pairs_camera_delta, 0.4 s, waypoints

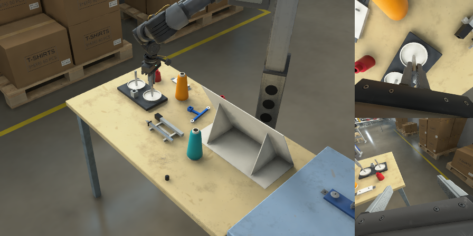R 42 -639 2266, -84 54 1, -41 -66 63, 110. L -126 -175 1935, -2 77 64, -46 56 -69, 11. Camera 1211, 1 -77 -64

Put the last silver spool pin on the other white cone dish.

R: position x=+0 y=+0 z=+0 | L: position x=+1 y=+5 z=+4 grip=-11
